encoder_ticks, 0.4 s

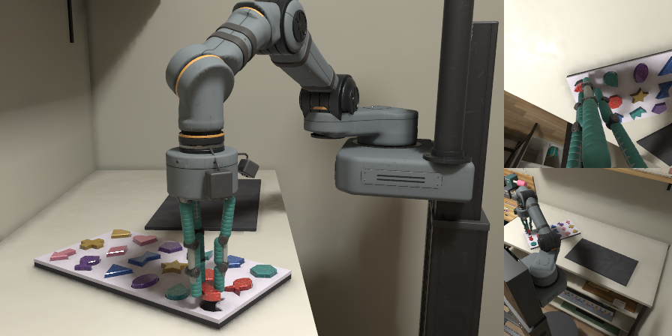R joints -40 -37 55 64 -20 73 -46, 293 561 873, 0 -1 -100, 98 21 -1, 25. Torso joints 732. Base. Camera 26 1242 1197, 27 -94 -20, -96 -28 0
1599,1630,2669,2772,1818,2881,1522,25,732,0,0,2048

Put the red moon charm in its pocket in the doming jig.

1600,1628,2672,2774,1821,2875,1519,16,732,0,0,2048
